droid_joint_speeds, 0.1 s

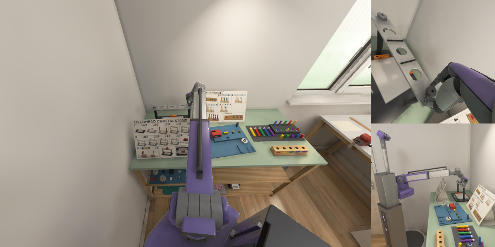R joints 53 95 225 22 -65 -37, 582 -585 1048, 0 0 -100, 94 -34 0, 7, tips 15 26 122, 15 64 122, 7 32 70, -8 28 65, -17 31 57. Torso joints 683. Base. Head -49 44. Camera 10 107 1668, 48 -54 -69, -75 -66 0

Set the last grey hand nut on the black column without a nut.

[0.00, 0.00, 0.000, 0.00, 0.00, 0.00, 0.90, -0.002, -0.012, 0.001, -0.001, 0.009, 0.000, 0.000, 0.000, 0.000, 0.005, 0.012, 0.003, 0.000, 0.000, 0.000, 0.000, 0.000, 0.000, 0.00, 0.00, 0.00]
